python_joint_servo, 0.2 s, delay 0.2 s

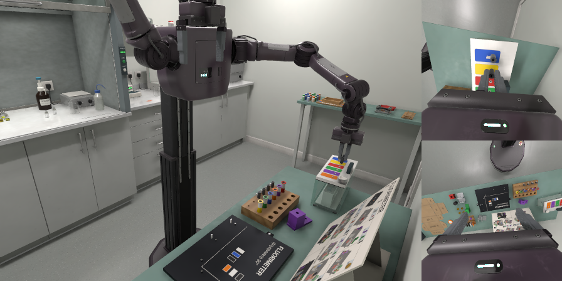R joints -4 147 32 109 -84 59 132, 392 -266 587, 0 0 -100, 0 100 0, 110. L joints 90 42 -118 63 -65 12 33, 572 368 172, 0 0 -100, 99 17 0, 12. Torso joints 928. Base. Camera 904 -712 639, -68 63 -38, 68 74 2
right.servo_j([-0.078, 2.559, 0.560, 1.894, -1.463, 1.036, 2.302])
right.gripper.move(0.110)
left.servo_j([1.574, 0.736, -2.058, 1.095, -1.128, 0.215, 0.580])
left.gripper.move(0.012)
torso.move(0.928)
base.move(0.000, 0.000, 0.000)

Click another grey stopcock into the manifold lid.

right.servo_j([-0.096, 2.571, 0.561, 1.877, -1.457, 1.037, 2.301])
left.servo_j([1.521, 0.691, -2.065, 1.011, -1.098, 0.238, 0.560])
left.gripper.move(0.007)
